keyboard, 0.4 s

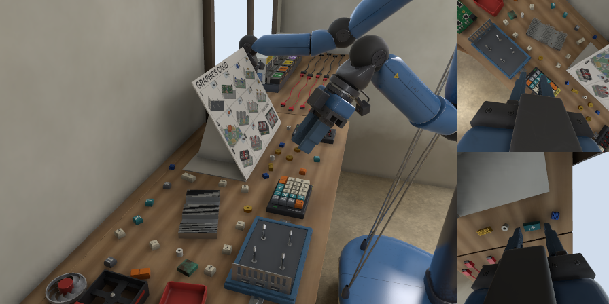R 75 531 1396, 1 100 0, -91 1 41, 47. L 161 373 752, -55 83 -13, -24 0 97, 28. Base. Camera 564, 0 47 88, 100 0 0

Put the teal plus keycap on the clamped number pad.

R> d1 f15 s1 q1
